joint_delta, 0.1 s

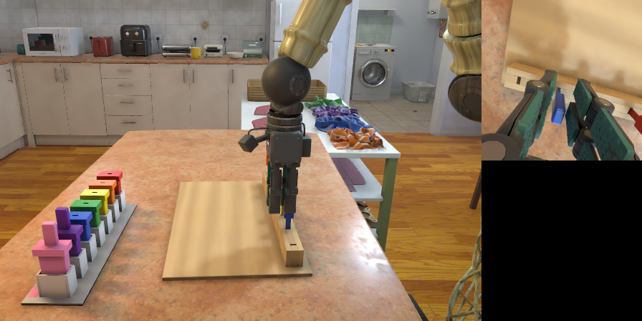R joints 155 9 -15 126 -2 -28 22, 565 -379 106, 0 0 -100, -61 -79 0, 23. Torso joints 649. Base. Camera 1112 126 454, -62 -71 -34, -75 66 1

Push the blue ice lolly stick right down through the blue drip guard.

R493502501502500510500500
